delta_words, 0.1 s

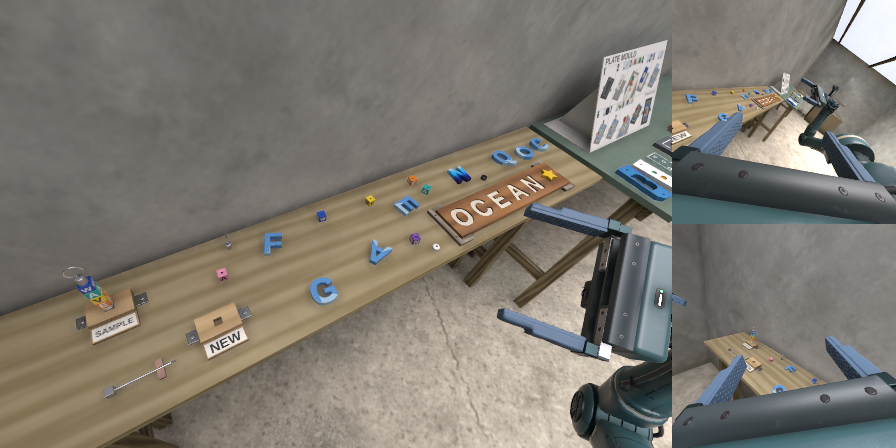R 228 273 185, -91 7 40, 34 -42 84, 110. L -121 293 -59, 68 7 73, 69 -38 -62, 110. Base. Camera 632, 7 77 63, 100 -9 0

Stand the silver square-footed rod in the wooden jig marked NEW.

R left 1 down 1 away 2 tipaway 0 L left 1 down 1 away 2 tipaway 0 B539480482
